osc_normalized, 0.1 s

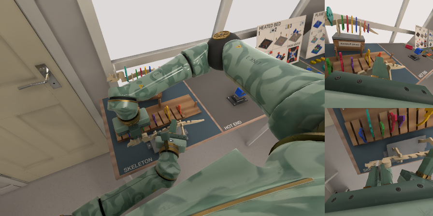R 377 -76 137, 0 -5 -100, -9 -99 5, 10. L 365 -234 121, 77 -61 -15, -62 -78 0, 0. Base. Head -28 52. Camera 98 -35 642, 54 -29 -79, -48 -88 0

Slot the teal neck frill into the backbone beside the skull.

[0.015, -0.003, 0.089, 0.000, 0.000, 0.000, 0.56, 0.000, 0.000, 0.000, 0.000, 0.000, 0.000, 1.00, 0.000, 0.000, 0.000, 0.000, 0.000]
